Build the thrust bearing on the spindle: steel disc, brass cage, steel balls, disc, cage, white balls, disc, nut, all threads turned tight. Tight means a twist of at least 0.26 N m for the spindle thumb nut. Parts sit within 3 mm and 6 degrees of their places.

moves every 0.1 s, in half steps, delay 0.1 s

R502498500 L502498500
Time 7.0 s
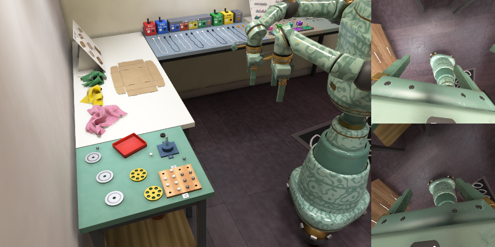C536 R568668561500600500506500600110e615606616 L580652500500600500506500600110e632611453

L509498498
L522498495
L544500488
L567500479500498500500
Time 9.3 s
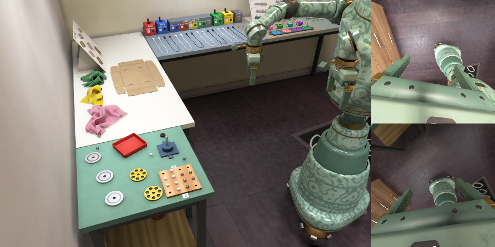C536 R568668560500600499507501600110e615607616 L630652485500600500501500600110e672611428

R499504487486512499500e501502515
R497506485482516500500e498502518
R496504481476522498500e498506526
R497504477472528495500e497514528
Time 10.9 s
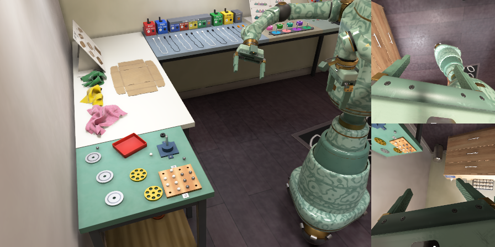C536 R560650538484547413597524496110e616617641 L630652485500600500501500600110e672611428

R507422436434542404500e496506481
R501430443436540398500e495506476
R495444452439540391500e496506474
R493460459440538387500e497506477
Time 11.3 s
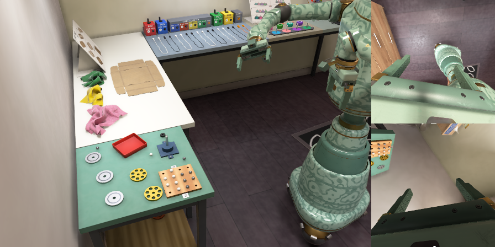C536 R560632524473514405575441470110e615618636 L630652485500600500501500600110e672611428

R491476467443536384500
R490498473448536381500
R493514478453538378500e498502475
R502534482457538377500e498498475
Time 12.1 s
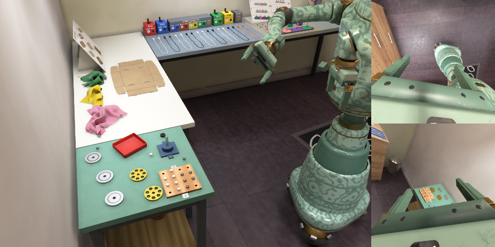C536 R559638516446526420431432525110e614619628 L630652485500600500501500600110e672611428

R457556630499570418500
R464548652507568428500e503484546
R480540655509564434500e506488551
R499534650510558439500e507488549
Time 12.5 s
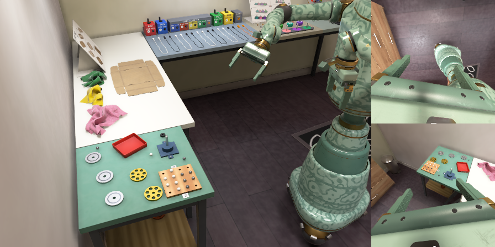C536 R551650540440559447425482564110e615617635 L630652485500600500501500600110e672610428

R516524641513552444500e509486547
R529516630514546448500e511486542
R539506620513542452500e511486540
R544500609512536458500e512488538
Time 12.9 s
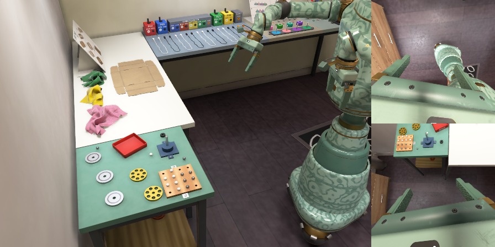C536 R555656572458587476455503589110e617614647 L630651485500600500501500600110e672610428

R544494599513528462500e512490536
R545488589512524466500e511490531
R543486580512520468500e512490529
R539484571510516474500e510490525
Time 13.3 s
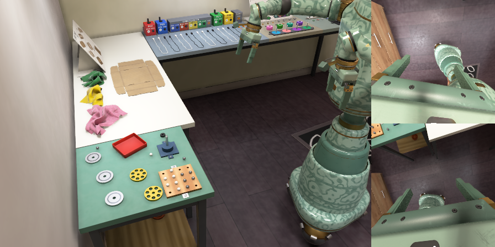C536 R563655590476596489473505596110e619613653 L630652485500600500501500600110e672611428

R534482564509512478500e511492523
R530482556509508481500e509494521
R524484547506508485500e507494516
R520486538505506487500e507494514
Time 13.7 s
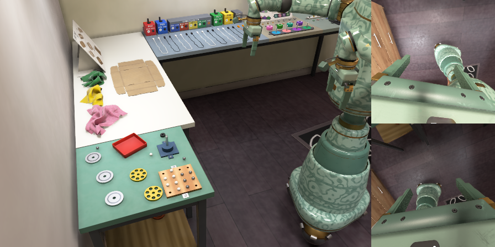C536 R571652603492600496483502598110e622612659 L630652485500600500501500600110e672610428

R515488530504504491500e504494509
R513490524504502493500e506498510
R508494516
R504496509
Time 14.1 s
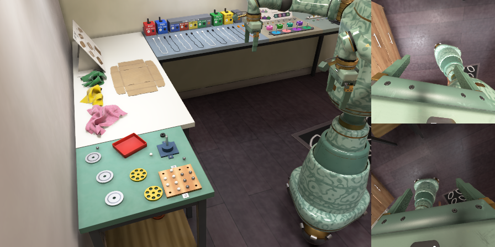C536 R574649610499600499486501599110e623611662 L630652485500600500501500600110e672611428

hold
hold
hold
hold
B502500501
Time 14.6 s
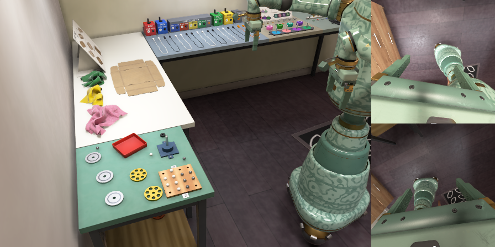C536 R574649611500600500486500599110e623611662 L630652485500600500501500600110e672611428

B504500502
B505501503
B506501504
B508501505
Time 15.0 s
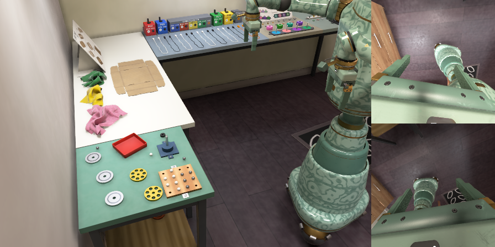C536 R572649610500600500485500599110e622611662 L628652484500600500500500600110e671611428

B510501506
R500500500 B512501507
R500500500500502498500 B514501508
B515501509
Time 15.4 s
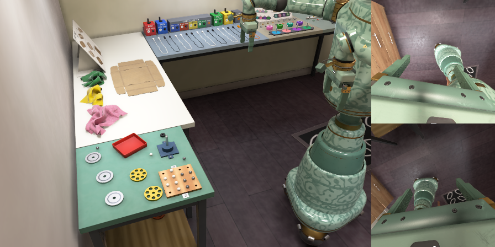C536 R567649607500600500484500599110e616611660 L626652483500600500498500600110e670611427

R500500500500500500500 B516501509
B517502510
B519502511
B520502512
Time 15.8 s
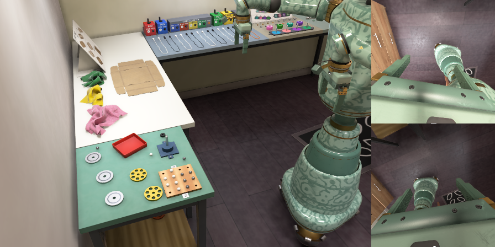C536 R558649602500600500481500598110e604611656 L621652479500600500495500600110e666611425

B521502513
B523502513
B524502514
B525503515
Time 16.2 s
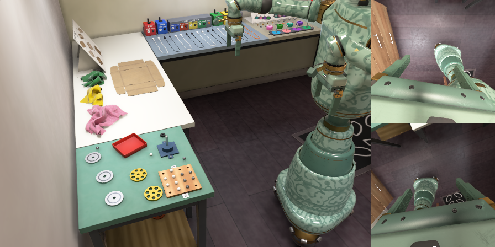C536 R549649596500600500478500597110e595611652 L615652476500600500492500600110e663611424

B526503515
B527503515
B527503516
B528503517
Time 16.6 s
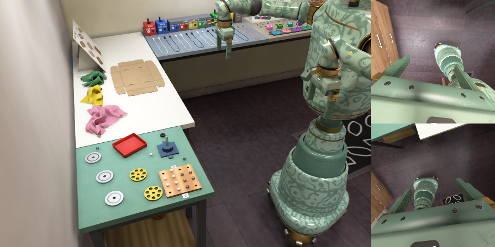C536 R537649588500600500473500596110e580611646 L608652471500600500487500599110e658611421

B529503518
B530503518
B531503518
B531503518
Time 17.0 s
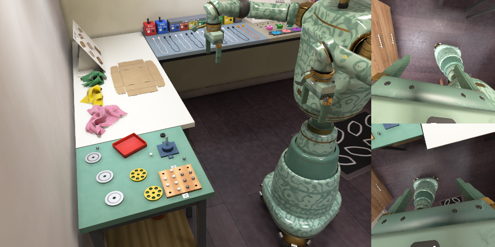C536 R523649578500600500468500595110e564611638 L601652465500600500482500598110e654611418

B531503518
B531503518
B532503519
B532503519
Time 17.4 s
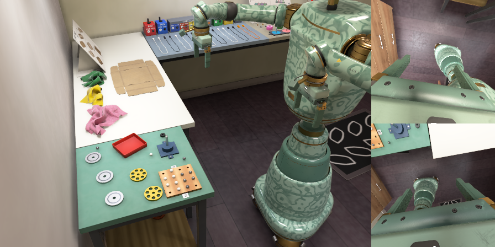C536 R508649566500600500463500593110e543611627 L592652457500600500476500597110e647611413

B532503519
B532503519
B532504519
B531504518
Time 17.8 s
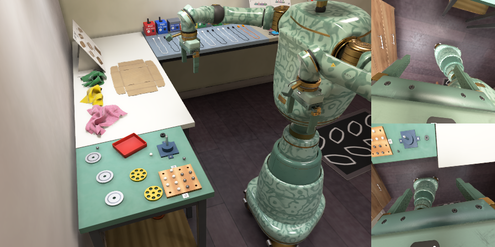C536 R495649554500600500458500591110e526611617 L585652450500600500471500596110e642611408

B531503518
B531503518
B530503518
B529503517
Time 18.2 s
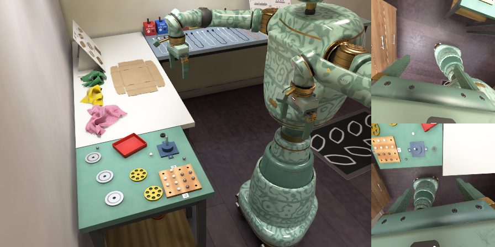C536 R484649543500600500453500589110e515611609 L579652443500600500466500594110e639611405

R503498499 B529503517
B529503517
B528503516
B526502516
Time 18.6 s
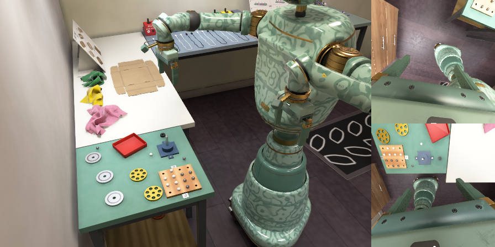C536 R474649530500600500449500586110e500611598 L573652436500600500462500592110e635611401

B525502515
B524502515
B524503513
B522503513
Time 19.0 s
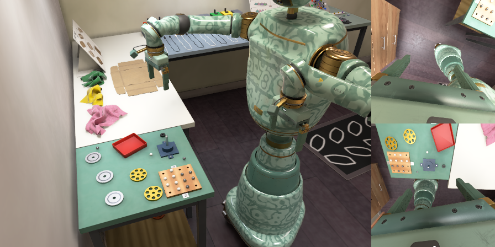C536 R465649520500600500445500584110e488611588 L568652430500600500458500591110e631611397

B521502512
B520502512
B519502511
B517502510
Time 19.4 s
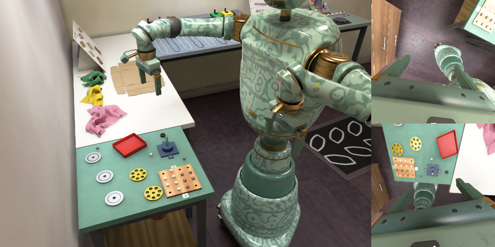C536 R458649510500600500442500582110e479611579 L565652424500600500455500589110e628611393

B515501509
B514501508
B513501508
B511501507
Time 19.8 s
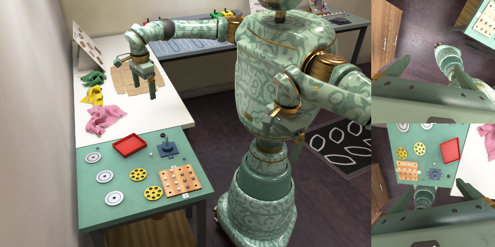C536 R453649503500600500440500580110e472611572 L562652420500600500452500588110e626611391

B509501506
B508501504
B507501503
B505500503
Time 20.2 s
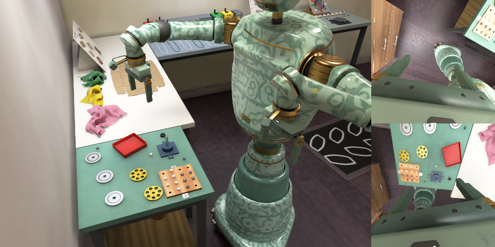C536 R450649499500600500439500579110e467611568 L561652417500600500451500587110e625611389

hold
hold
hold
hold
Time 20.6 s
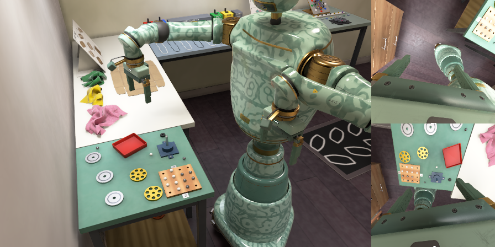C536 R449649498500600500439500579110e466611566 L560652416500600500451500587110e625611389

hold
hold
R501506501 L501504501
R501516501e499496504 L501516501e497520497
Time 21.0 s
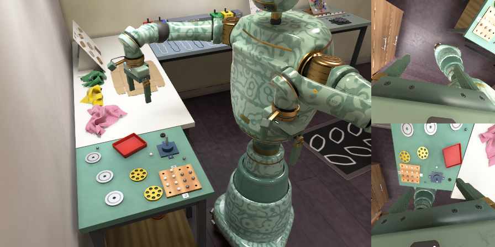C536 R449649498500600500439500579110e466611567 L560652416500600500451500587110e625611389

R500530500e495500506 L500530500e496536496
R497540500e493514504 L499540499e496548496
R497550500e493526504 L499548499e497550494
R500550500e492530503 L500552500e498548496
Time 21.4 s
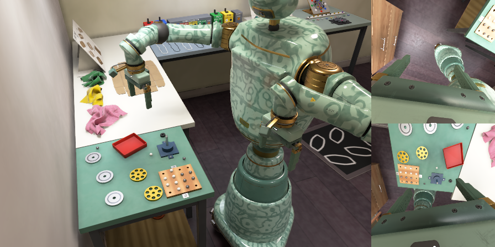C536 R449658498500600500439500579110e465614568 L560660416500600500451500587110e624620388

R503548500e492534503 L501550501501500499500e498548496
R501542501e490532502 L500540500e497544497
R499536501501500499500e492528503 L500536500e497540497
R500538500e492530500 L501538501e498542496
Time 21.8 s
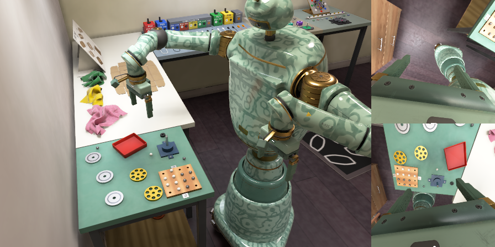C536 R449667498500600500439500579110e464619568 L560669416501600501451500587110e624627387

R500542500e490534502 L501542501e498546496
R500544500e489536503 L500544500e496548496
R500546500e489538503 L499548499e494552495
R501544501e489538503 L497550497501500499500e491554495
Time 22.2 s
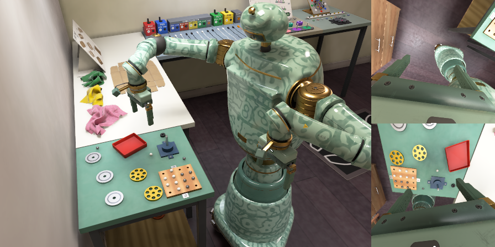C536 R449676498501600500439500579110e461626569 L560678416501600501451500587110e623636387

R501544501e487538505 L494552497503500497500e487552493
R501544501e489538503 L493554496503500494500e484550491
R500540500e489534503 L493550496e486546492
R500538500e489532503 L493552496504500496500e486546492
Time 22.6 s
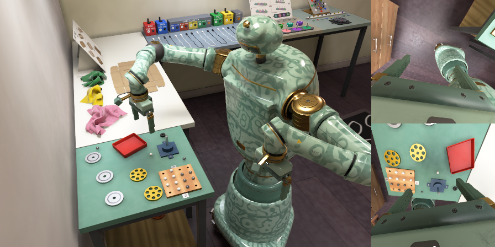C536 R449685498501600500439500579110e459634569 L558689415504600502451500587110e621647385

R503540500e489532503 L493552496504500496500e486548492
R503536500e490530505 L493548496e484546491
R501524501499500501500e492522506 L496534499500500497500e486540492
R503510503e496508504 L500518500e490524496
